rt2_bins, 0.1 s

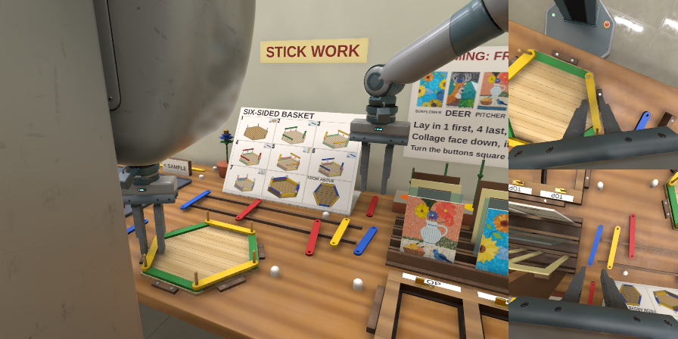R 592 -315 121, 0 0 -100, 19 98 0, 36. L 348 167 25, 0 0 -100, -30 95 0, 28. Base. Camera -237 -238 440, 91 25 -32, 26 -96 -1

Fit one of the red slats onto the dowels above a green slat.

0 128 128 128 128 128 128 184 128 128 136 128 128 128 200 128 128 128
